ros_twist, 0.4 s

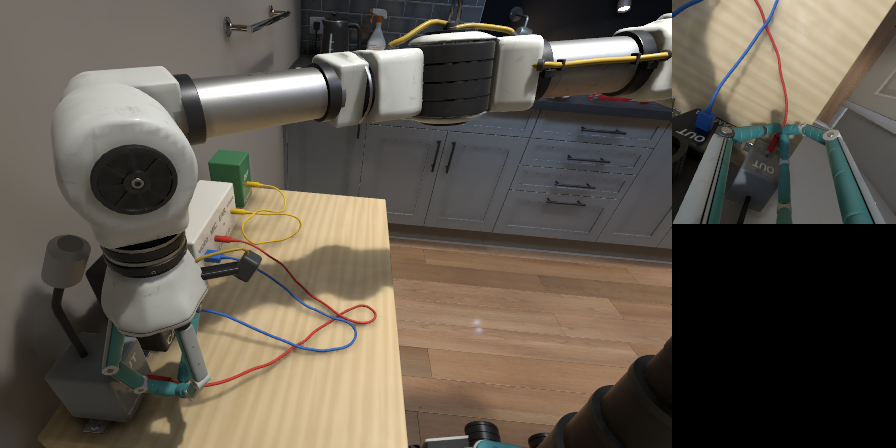R 670 143 48, 8 0 -100, -4 100 0, 1, tips 0 -11 199, 2 2 199, -6 4 198. Camera 481 338 445, 9 -81 -58, -99 -15 6

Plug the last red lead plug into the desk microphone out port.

twist: {linear: {x: 0.015, y: 0.002, z: -0.001}, angular: {x: 0.00, y: 0.00, z: 0.00}}
gripper: {position: 0.000}
thumb: {thumb_x: 0.000, thumb_y: 0.000, thumb_z: 0.000}
index: {index_x: 0.000, index_y: 0.000, index_z: 0.000}
middle: {middle_x: 0.000, middle_y: 0.000, middle_z: 0.000}
